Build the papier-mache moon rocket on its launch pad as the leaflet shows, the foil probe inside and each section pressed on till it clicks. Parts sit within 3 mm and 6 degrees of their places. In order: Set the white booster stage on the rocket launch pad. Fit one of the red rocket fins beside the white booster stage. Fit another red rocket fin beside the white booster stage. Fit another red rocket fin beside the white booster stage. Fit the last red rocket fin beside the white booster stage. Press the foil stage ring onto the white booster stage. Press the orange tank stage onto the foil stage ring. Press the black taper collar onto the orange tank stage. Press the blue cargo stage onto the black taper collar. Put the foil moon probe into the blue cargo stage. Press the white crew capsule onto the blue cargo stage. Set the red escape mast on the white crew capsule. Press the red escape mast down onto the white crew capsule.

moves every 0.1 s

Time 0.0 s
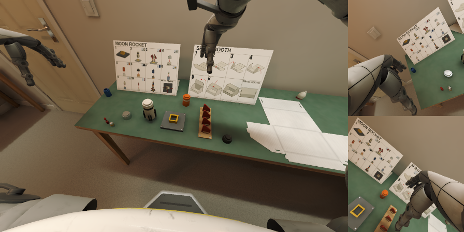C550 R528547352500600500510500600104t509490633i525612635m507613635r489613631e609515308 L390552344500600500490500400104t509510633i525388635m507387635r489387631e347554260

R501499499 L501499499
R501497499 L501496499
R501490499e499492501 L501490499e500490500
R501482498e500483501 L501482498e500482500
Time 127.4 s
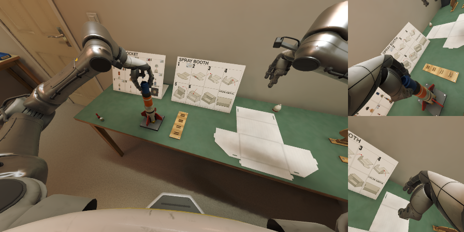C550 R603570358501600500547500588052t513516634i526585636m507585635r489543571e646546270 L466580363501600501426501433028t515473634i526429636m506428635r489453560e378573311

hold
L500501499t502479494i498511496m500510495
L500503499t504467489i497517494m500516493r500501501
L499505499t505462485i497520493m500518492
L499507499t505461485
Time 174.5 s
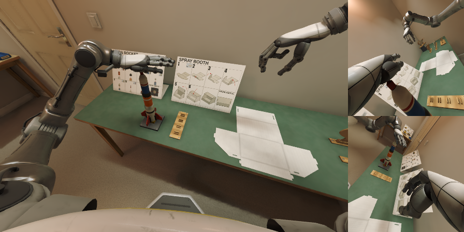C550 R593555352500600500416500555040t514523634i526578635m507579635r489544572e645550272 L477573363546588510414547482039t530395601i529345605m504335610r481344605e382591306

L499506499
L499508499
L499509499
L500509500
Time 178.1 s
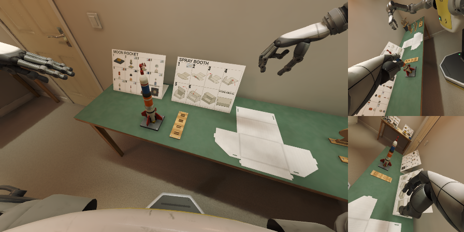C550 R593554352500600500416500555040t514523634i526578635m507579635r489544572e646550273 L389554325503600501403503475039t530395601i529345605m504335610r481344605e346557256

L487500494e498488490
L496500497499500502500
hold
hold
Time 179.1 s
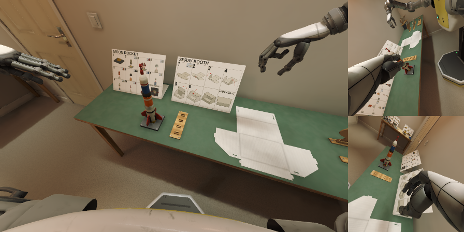C550 R593554352500600500416500555040t514523634i526578635m507579635r489544572e646550273 L387555324500600500403500475039t530395601i529345605m504335610r481344605e345555253

done
